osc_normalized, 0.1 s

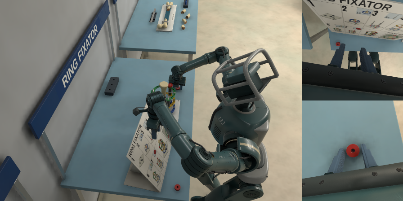R 370 -494 19, -3 -35 -94, -100 8 0, 39. L 411 159 302, 0 0 -100, -16 -99 -1, 36. Base. Camera 270 914 1245, 15 -71 -69, -98 -18 -3

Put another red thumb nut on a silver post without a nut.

[0.000, 0.000, 0.000, 0.000, 0.000, 0.000, 1.00, 0.000, 0.000, 0.000, 0.000, 0.000, 0.000, 0.35, 0.000, 0.000, 0.000]
